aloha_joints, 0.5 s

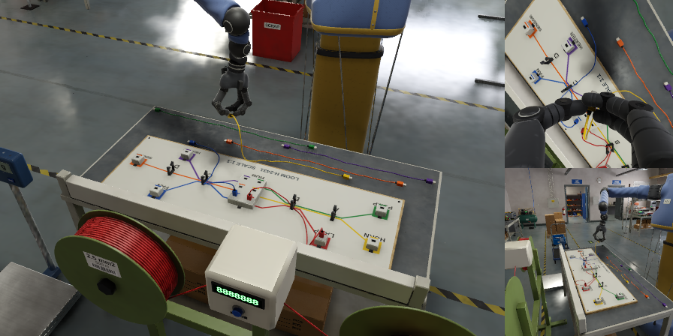R joints 99 69 -118 125 -74 -20 17, 584 -475 255, 14 -15 -98, -59 78 -20, 0, tips 0 -13 160, 15 -1 156, -15 17 162. Torso joints 924. Base. Camera 1975 -196 1184, -76 -10 -64, -13 99 0
[1.730, 1.205, -2.065, 2.173, -1.295, -0.352, 0.296, 0.00, 0.000, -0.013, 0.160, 0.015, -0.001, 0.156, -0.015, 0.017, 0.162, 0.924, 0.000, 0.000, 0.000]

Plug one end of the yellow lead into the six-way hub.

[1.652, 1.007, -2.018, 2.175, -1.157, -0.511, 0.709, 0.00, 0.000, 0.006, 0.147, 0.015, -0.008, 0.151, -0.015, -0.008, 0.148, 0.923, 0.000, 0.000, 0.000]
